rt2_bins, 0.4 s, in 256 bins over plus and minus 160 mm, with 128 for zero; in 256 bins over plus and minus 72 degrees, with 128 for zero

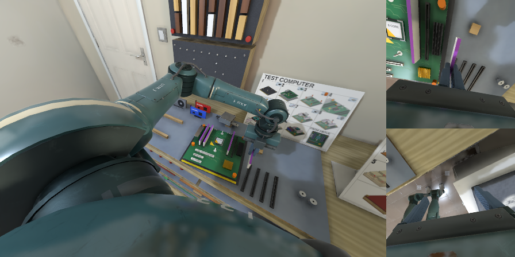R 362 -380 216, 0 0 -100, 0 -100 0, 110. L 482 114 99, 0 0 -100, 32 -95 0, 6. Base. Head 46 44. Camera 86 59 545, 50 51 -70, 72 -69 0

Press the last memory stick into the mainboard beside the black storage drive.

0 128 128 128 128 128 128 0 141 182 131 128 127 132 255 128 128 128 128 128
